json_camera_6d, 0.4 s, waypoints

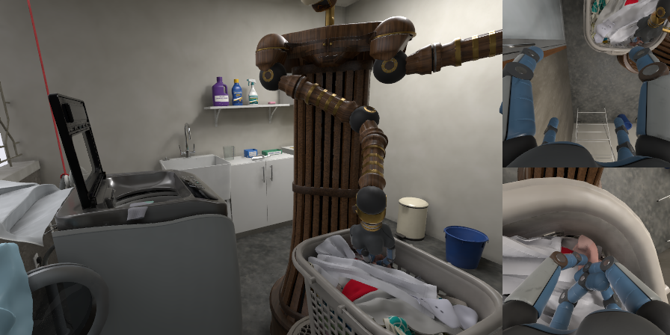R 414 317 900, 26 79 55, 76 19 -62, 13, tips 0 -10 177, -16 0 150, 0 23 181, 25 0 113. L 644 -124 514, 4 97 22, -94 -4 35, 195, tips 0 110 179, 110 0 179, 0 -110 179, -110 0 179. Camera 1328, -4 -97 -22
{"right": {"position": [0.414, 0.317, 0.900], "rotation": [0.596, -0.580, 0.555, 0.760, 0.185, -0.623], "gripper": 0.013, "thumb": [0.000, -0.010, 0.177], "index": [-0.016, 0.000, 0.150], "middle": [0.000, 0.023, 0.181], "ring": [0.025, 0.000, 0.113]}, "left": {"position": [0.644, -0.124, 0.514], "rotation": [-0.345, 0.222, -0.912, -0.938, -0.040, 0.345], "gripper": 0.195, "thumb": [0.000, 0.110, 0.179], "index": [0.110, 0.000, 0.179], "middle": [0.000, -0.110, 0.179], "ring": [-0.110, 0.000, 0.179]}}

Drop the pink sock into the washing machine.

{"right": {"position": [0.415, 0.317, 0.900], "rotation": [0.596, -0.580, 0.555, 0.760, 0.185, -0.624], "gripper": 0.000, "thumb": [0.000, 0.000, 0.171], "index": [-0.019, 0.000, 0.146], "middle": [0.000, 0.011, 0.178], "ring": [0.025, 0.000, 0.113]}, "left": {"position": [0.643, -0.124, 0.513], "rotation": [-0.345, 0.222, -0.912, -0.938, -0.039, 0.346], "gripper": 0.195, "thumb": [0.000, 0.110, 0.179], "index": [0.110, 0.000, 0.179], "middle": [0.000, -0.110, 0.179], "ring": [-0.110, 0.000, 0.179]}}
